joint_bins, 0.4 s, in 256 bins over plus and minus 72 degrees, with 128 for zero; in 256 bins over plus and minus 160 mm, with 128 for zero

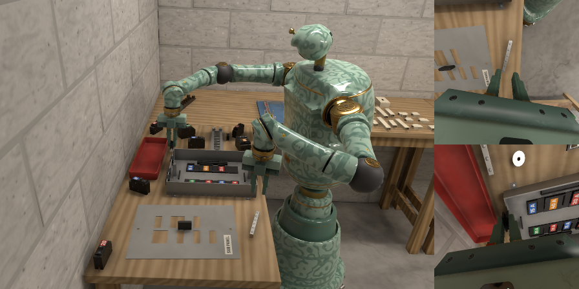R joints 101 12 -98 53 -108 95 -65, 629 -82 959, 3 13 -99, -98 22 0, 11. L joints 80 73 -60 120 137 -128 -26, 406 352 1010, 0 -1 -100, -89 47 0, 24. Torso joints 300. Base. Camera 759 1235 1661, -21 -86 -47, -98 21 4

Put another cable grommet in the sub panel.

127 128 128 128 128 127 128 0 128 128 128 128 128 128 128 55 128 128 128 128
